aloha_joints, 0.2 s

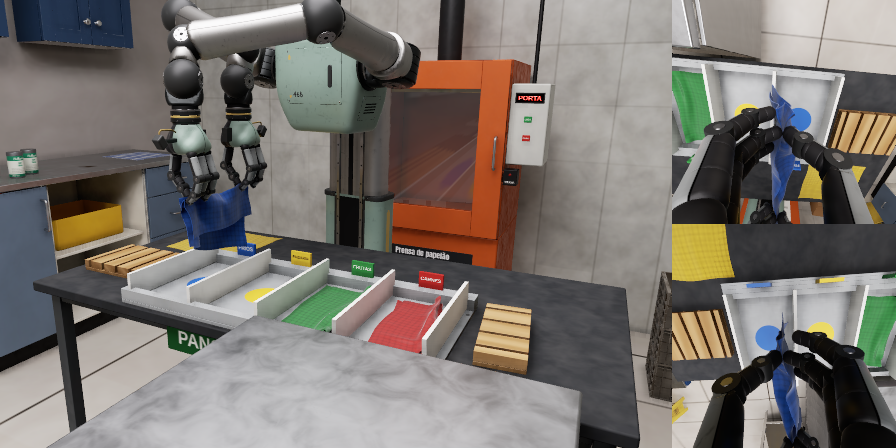R joints 111 3 -110 98 -68 18 85, 471 41 243, 0 0 -100, -17 99 0, 0, tips 0 -11 144, 23 18 147, 0 6 144, -23 18 147. L joints 106 4 -119 60 -74 27 -115, 650 71 244, 0 0 -100, 17 -99 0, 0, tips 0 8 144, 23 -18 147, 0 -10 144, -23 -18 147. Torso joints 816. Base. Camera 1359 950 460, -79 -56 -25, -58 81 1
[1.850, 0.077, -2.077, 1.047, -1.283, 0.475, -2.006, 0.00, 0.000, 0.008, 0.144, 0.023, -0.018, 0.147, 0.000, -0.010, 0.144, -0.023, -0.018, 0.147, 1.940, 0.060, -1.922, 1.708, -1.194, 0.320, 1.475, 0.00, 0.000, -0.011, 0.144, 0.023, 0.018, 0.147, 0.000, 0.006, 0.144, -0.023, 0.018, 0.147, 0.816, 0.000, 0.000, 0.000]

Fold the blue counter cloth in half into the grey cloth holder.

[1.850, 0.078, -2.077, 1.048, -1.283, 0.475, -2.006, 0.00, 0.000, -0.006, 0.137, 0.023, -0.019, 0.147, 0.000, 0.008, 0.136, -0.023, -0.019, 0.147, 1.940, 0.060, -1.922, 1.708, -1.194, 0.320, 1.475, 0.00, 0.000, 0.003, 0.137, 0.023, 0.018, 0.147, 0.000, -0.011, 0.135, -0.023, 0.018, 0.146, 0.816, 0.000, 0.000, 0.000]
